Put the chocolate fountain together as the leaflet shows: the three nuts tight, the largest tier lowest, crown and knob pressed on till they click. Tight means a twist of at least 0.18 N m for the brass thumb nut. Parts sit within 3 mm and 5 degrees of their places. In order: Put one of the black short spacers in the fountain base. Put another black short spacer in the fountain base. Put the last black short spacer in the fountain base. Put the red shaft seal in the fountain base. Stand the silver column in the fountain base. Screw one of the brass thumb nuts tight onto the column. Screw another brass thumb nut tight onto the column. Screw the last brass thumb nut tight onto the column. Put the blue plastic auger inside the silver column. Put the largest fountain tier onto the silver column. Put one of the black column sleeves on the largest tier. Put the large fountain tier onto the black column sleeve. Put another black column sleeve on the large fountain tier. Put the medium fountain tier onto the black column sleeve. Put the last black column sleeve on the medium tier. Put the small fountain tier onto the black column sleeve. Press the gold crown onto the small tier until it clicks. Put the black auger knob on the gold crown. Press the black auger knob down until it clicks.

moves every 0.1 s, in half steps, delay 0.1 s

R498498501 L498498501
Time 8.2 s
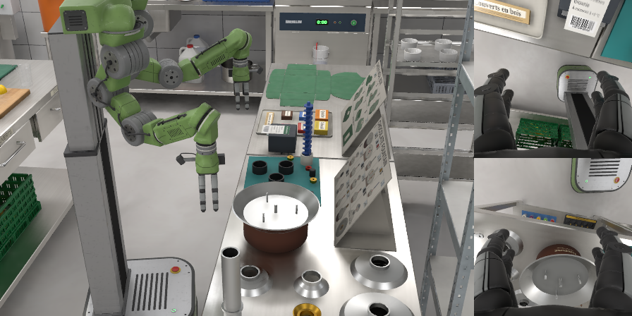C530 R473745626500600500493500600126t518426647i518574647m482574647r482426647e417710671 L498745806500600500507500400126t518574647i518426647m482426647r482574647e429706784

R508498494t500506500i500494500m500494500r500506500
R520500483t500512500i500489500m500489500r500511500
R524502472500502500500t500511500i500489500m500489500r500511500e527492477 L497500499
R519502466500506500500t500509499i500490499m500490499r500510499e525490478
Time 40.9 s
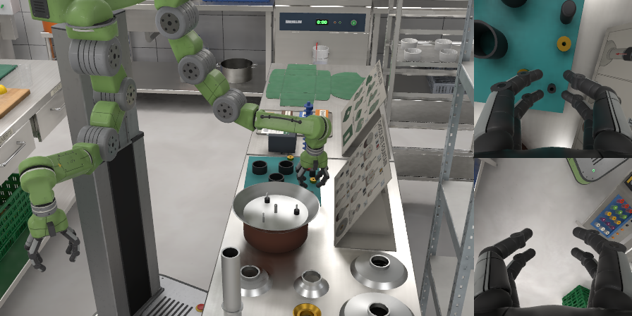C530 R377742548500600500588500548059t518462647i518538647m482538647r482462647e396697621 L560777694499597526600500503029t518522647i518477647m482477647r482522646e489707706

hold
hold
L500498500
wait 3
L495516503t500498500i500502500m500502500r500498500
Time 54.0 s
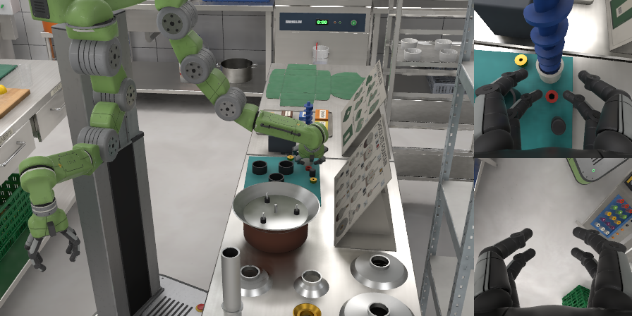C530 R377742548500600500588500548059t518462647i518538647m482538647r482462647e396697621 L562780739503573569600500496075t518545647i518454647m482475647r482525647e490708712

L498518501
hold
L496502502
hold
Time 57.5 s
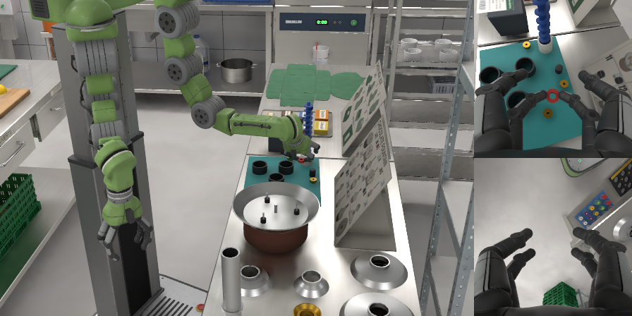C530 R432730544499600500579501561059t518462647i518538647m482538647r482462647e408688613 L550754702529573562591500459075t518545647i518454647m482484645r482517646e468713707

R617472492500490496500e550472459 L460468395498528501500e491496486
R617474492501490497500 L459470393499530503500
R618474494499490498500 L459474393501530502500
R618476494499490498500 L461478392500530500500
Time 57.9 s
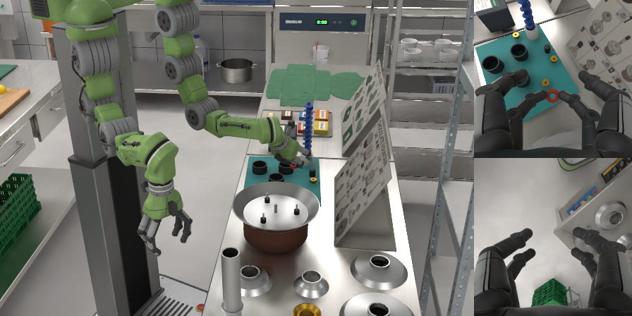C530 R457725542499600501575500566059t518462647i518538647m482538647r482462647e420683604 L542747678542573554580500439075t518545647i518454647m482484645r482517646e465712701

R618480494499490498500 L461484392498532501500
R614486494498488496500 L458488391498532501500
R595496496498490496500 L459494393498532501500
R572508498499492498500 L460500399498530501500
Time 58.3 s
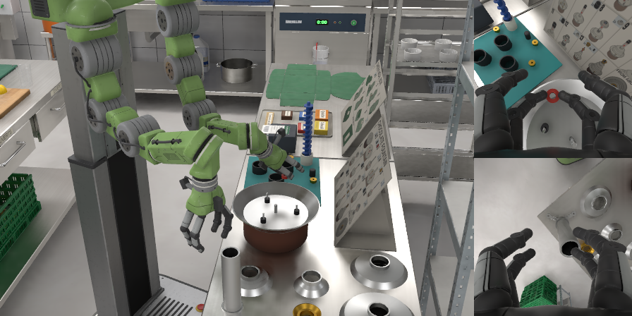C530 R483722540499600501569500572059t518462647i518538647m482538647r482462647e435678595 L533744654553573543563500422075t518545647i518454647m482484645r482517646e462710693

R541520499 L465510415498526501500
R516524501498498496500 L474518435500522500500
R501516502 L485526463498514501500
L492526488498506501500
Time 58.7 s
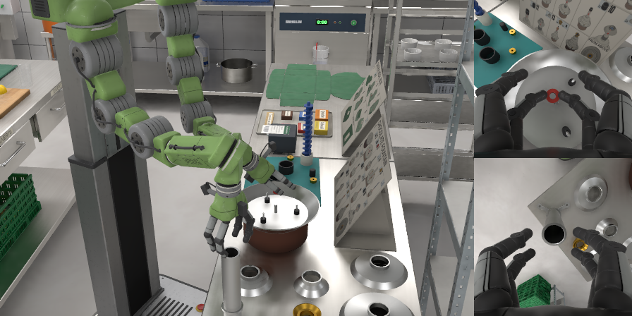C530 R491727539499600501567500574059t518462647i518538647m482538647r482462647e439679594 L527747637560573533548500412075t518545647i518454647m482484645r482517646e461709688

L497518499
hold
L499500503
hold
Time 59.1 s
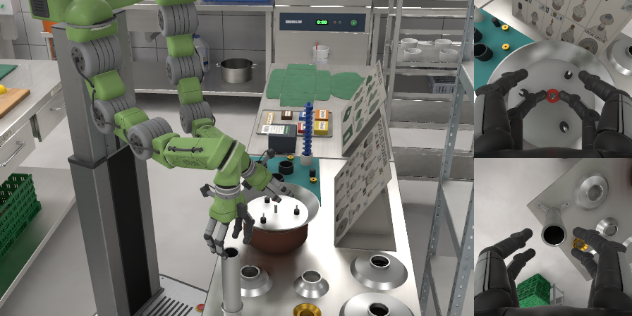C530 R491727539500600500567500574059t518462647i518538647m482538647r482462647e439680594 L527750636560573532547500412075t518545647i518454647m482484645r482517646e461709688

hold
hold
R498496505
R498494505
R498496505
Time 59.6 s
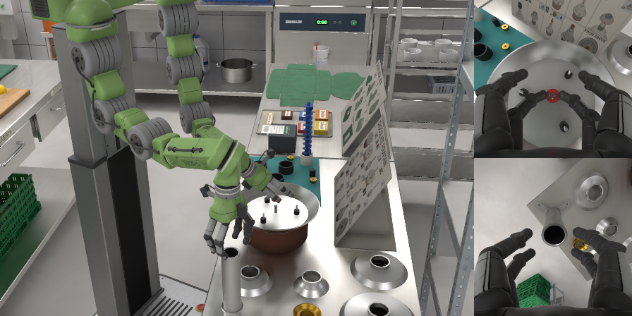C530 R491727539500600500567500574059t518462647i518538647m482538647r482462647e438680594 L526750636560573532547500412075t518545647i518454647m482484645r482517646e461709688

hold
hold
hold
L499500503
L502504504
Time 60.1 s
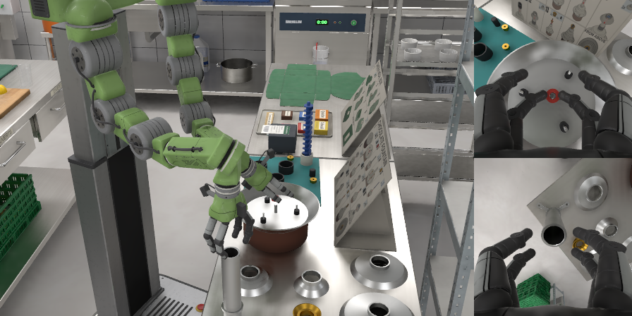C530 R491726539500600500567500574059t518462647i518538647m482538647r482462647e438680594 L526750636560573532547500412075t518545647i518454647m482484645r482517646e461709688

L503506505
L501506506
L500508504
L500508504
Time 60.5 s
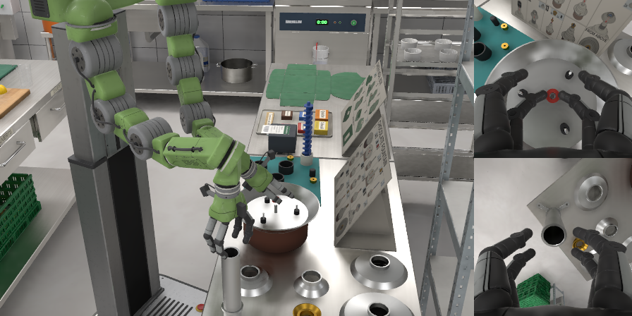C530 R491726539500600500567500574059t518462647i518538647m482538647r482462647e438680594 L527752636560573532547500412075t518545647i518454647m482484645r482517646e461709688

L499508503
L499510503
L499510503
L499508503
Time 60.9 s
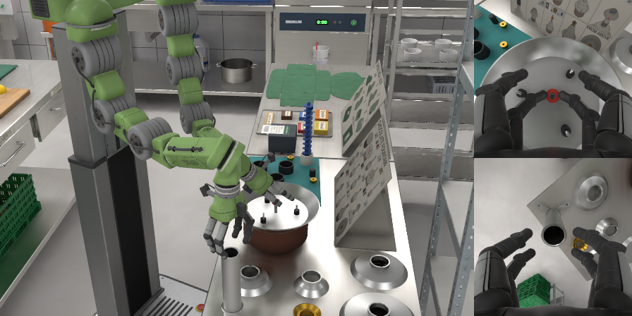C530 R491726539500600500567500574059t518462647i518538647m482538647r482462647e438680594 L527754636560573532547500412075t518545647i518454647m482484645r482517646e461709688

L499508503
L499510503
L499510503
L499510503
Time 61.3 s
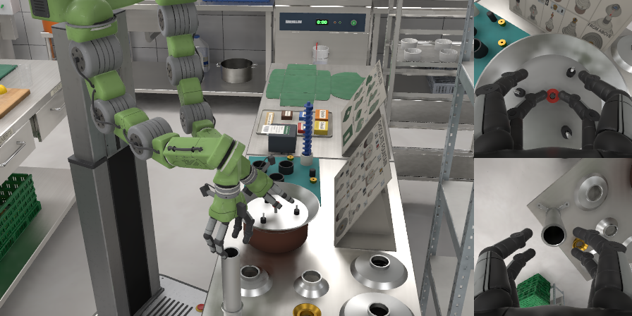C530 R491726539500600500567500574059t518462647i518538647m482538647r482462647e438680594 L527757636560573532547500412075t518545647i518454647m482484645r482517646e461709688

L499510503
L499510503
L499508503
L499508503
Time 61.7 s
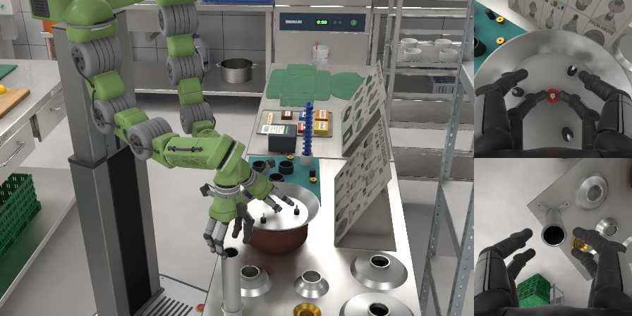C530 R491726539500600500567500574059t518462647i518538647m482538647r482462647e438680594 L527759636560573532547500412075t518545647i518454647m482484645r482517646e461710688

L499510503
L499510503
L499508503
L499508503
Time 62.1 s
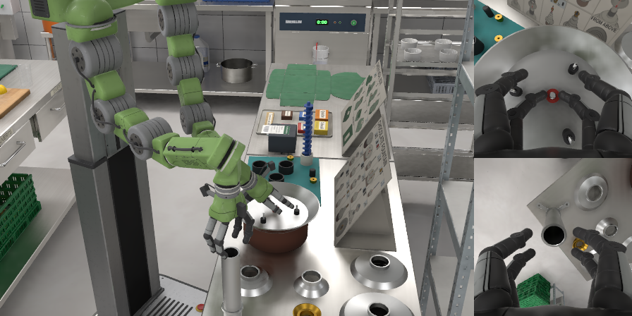C530 R491726539500600500567500574059t518462647i518538647m482538647r482462647e438680594 L527761636560573532547500412075t518545647i518454647m482484645r482517646e461710688

L499508503
hold
hold
Lt500492500i500506500m500499499r500501499
Lt500479500i500516500m500490499r500510499
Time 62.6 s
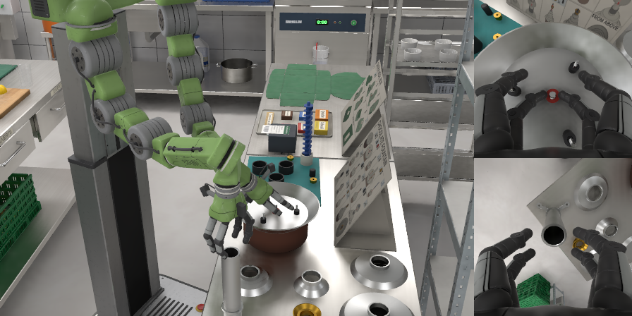C530 R491726539500600500567500574059t518462647i518538647m482538647r482462647e438680594 L527763636560573532547500412075t518545647i518454647m482484645r482517645e461710688

Lm500491498r500509498
Li500514500m500490499r500510499
Li500509500m500496502r500504502
Lm500500503r500500503
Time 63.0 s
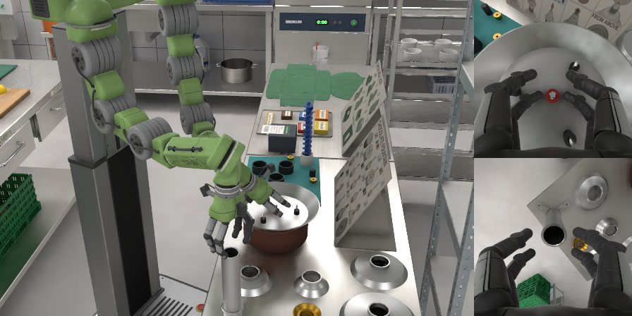C530 R491727539500600500567500574059t518462647i518538647m482538647r482462647e438680594 L527763636560573532547500412038t518525647i518471647m482474644r482526644e461710688

hold
Lm500505502r500495502
Lm500506501r500494501
Lm500507500r500493500
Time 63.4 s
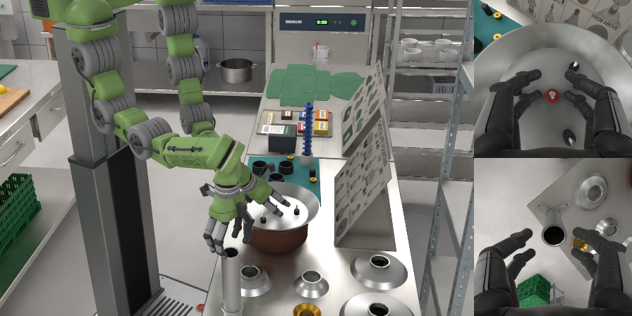C530 R490726539500600500567500574059t518462647i518538647m482538647r482462647e438680594 L527762636560573532547500412033t518525647i518475647m482475647r482525647e461710688

Lm500506499r500495499
Lm500504498r500498498
R499500503 Lm500499498r500503498
R499516503
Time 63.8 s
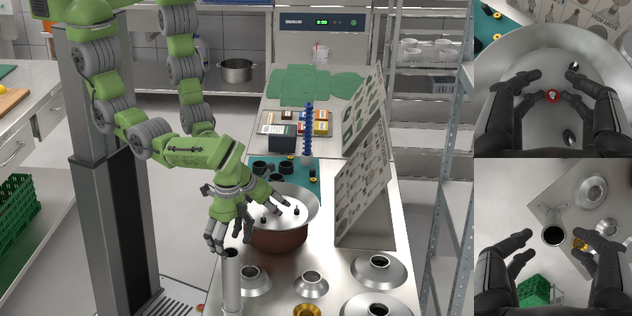C530 R491727539500600500567500574059t518462647i518538647m482538647r482462647e438680594 L527762636560573532547500412033t518525647i518475647m482481646r482520646e461710688

R498534505 Lm500493501r500506501
R498550505 Lm500490502r500508502
R500562504 Lm500487503r500509503
R499566503 Lm500489503
